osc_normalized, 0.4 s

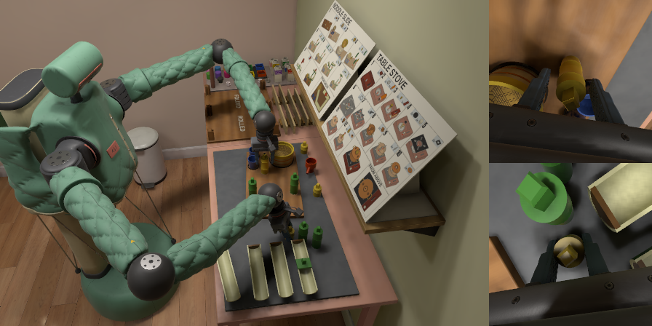R 842 -248 37, 36 -7 -93, -21 -98 0, 32. L 741 103 97, 0 0 -100, -99 -14 0, 54. Camera 769 -1113 1155, -7 75 -66, 100 6 -4

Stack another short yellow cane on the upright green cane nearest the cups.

[-0.152, 0.182, 0.334, 0.006, 0.002, -0.074, 1.00, 0.007, 0.069, 0.289, 0.046, 0.011, -0.105, 0.01]
